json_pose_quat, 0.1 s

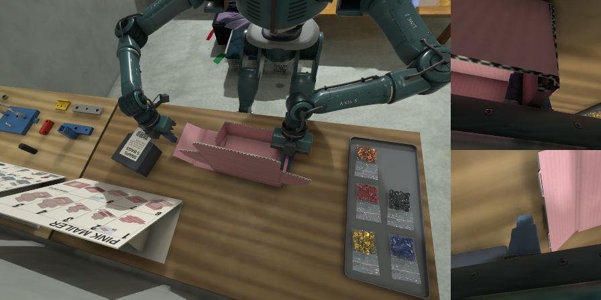R 505 -290 37, 0 21 -98, 2 98 21, 0. L 515 116 27, 44 -1 -90, 3 100 0, 9. Base. Camera 781 97 702, -37 -25 -90, -27 95 -16
{"right": {"position": [0.505, -0.290, 0.037], "rotation": [0.001, 0.010, 0.994, 0.107], "gripper": 0.000}, "left": {"position": [0.515, 0.116, 0.027], "rotation": [0.228, 0.016, 0.973, -0.002], "gripper": 0.009}, "base": [0.000, 0.000, 0.000]}

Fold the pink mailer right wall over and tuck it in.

{"right": {"position": [0.503, -0.281, 0.039], "rotation": [0.000, 0.014, 0.993, 0.117]}, "left": {"position": [0.513, 0.116, 0.017], "rotation": [0.227, 0.017, 0.974, -0.001], "gripper": 0.007}}
